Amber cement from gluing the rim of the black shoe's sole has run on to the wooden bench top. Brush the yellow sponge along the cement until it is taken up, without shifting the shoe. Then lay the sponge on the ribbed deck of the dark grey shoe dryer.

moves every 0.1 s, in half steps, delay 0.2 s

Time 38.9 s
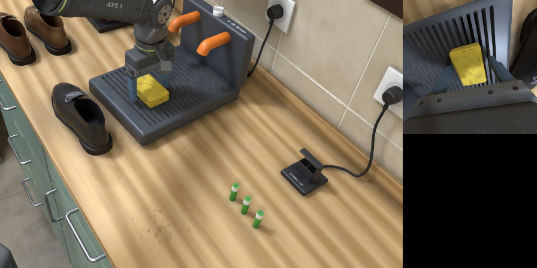C546 R486676452500600500424500436087

hold
hold
hold
R500486500
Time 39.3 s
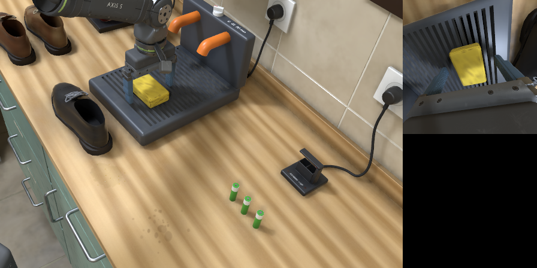C546 R486676452500600500423500436110

R500462500
R499436498
R495422496
R484414488
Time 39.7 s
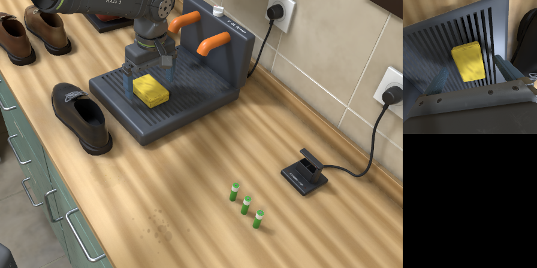C546 R486670452500600500424500436110

R474410480
R467416472
R468430474
R475450479
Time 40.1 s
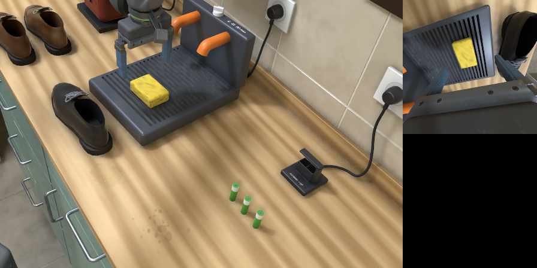C546 R482654449500600500424500436110

R488474490
hold
hold
hold
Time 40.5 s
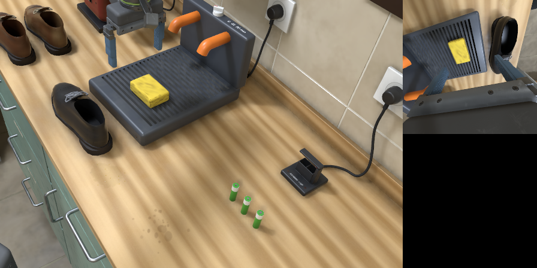C546 R478645446500600500423500436110

hold
hold
hold
hold
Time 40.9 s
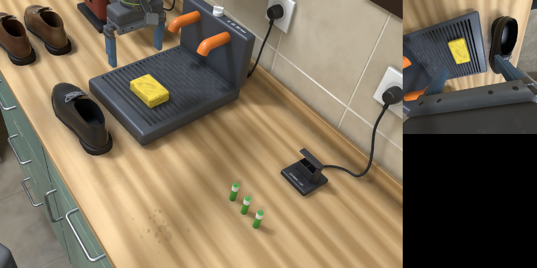C546 R478645446500600500424500436110

hold
hold
hold
hold
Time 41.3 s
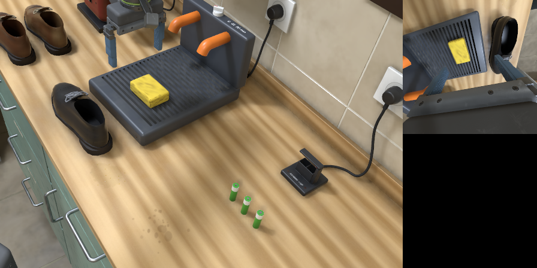C546 R478645446500600500424500436110

hold
hold
hold
hold
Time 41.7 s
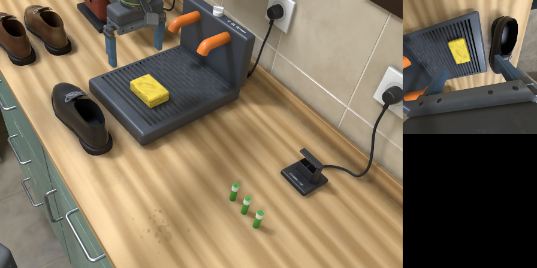C546 R478645446500600500424500436110

hold
hold
hold
hold
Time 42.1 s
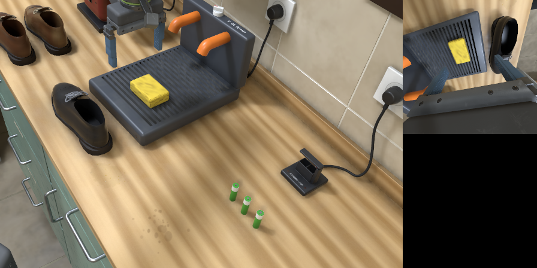C546 R478645446500600500424500436110

done
